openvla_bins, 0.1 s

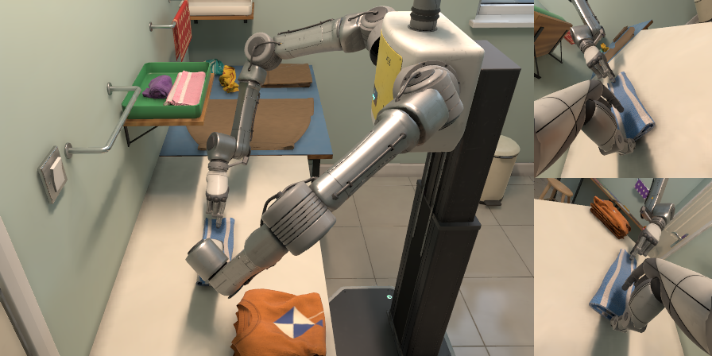R -152 127 1485, -10 90 43, 1 43 -90, 37, tips 13 14 134, 16 88 135, 7 47 80, -11 43 71. L -146 259 1294, -10 72 69, 2 69 -72, 38, tips 13 -14 134, 16 -88 135, 7 -48 80, -10 -43 71. Base. Camera 984, -1 -82 -57

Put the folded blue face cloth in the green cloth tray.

128 129 128 128 128 128 91 128 128 128 128 128 128 128 128 128 128 128 128 128 128 128 128 128 128 93 128 128 128 128 128 128 128 128 128 128 128 128 128 128 128
